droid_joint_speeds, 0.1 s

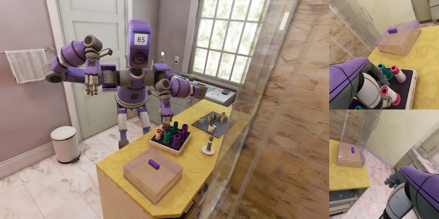R joints 158 67 -65 125 95 -110 63, 419 -251 289, 0 0 -100, 99 -14 0, 96, tips 15 -12 123, 21 106 124, 4 106 125, -13 107 122. L joints 124 41 -73 126 57 -98 80, 516 88 92, 0 -1 -100, -100 -3 0, 18, tips 15 -30 124, 24 -63 125, 6 -64 125, -10 -43 56. Torso joints 218. Base. Camera 1283 -199 621, -83 31 -47, 30 95 8

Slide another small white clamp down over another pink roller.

[0.00, 0.00, 0.00, 0.00, 0.00, 0.00, 0.00, 0.00, 0.000, 0.000, 0.000, 0.000, 0.000, 0.000, 0.000, 0.000, 0.000, 0.000, 0.000, 0.000, -0.13, 0.03, -0.07, 0.04, -0.16, 0.07, 0.03, 0.96, 0.000, 0.000, 0.000, 0.000, 0.000, 0.000, 0.000, 0.000, 0.000, 0.000, 0.000, 0.000, 0.000, 0.000, 0.000, 0.00]
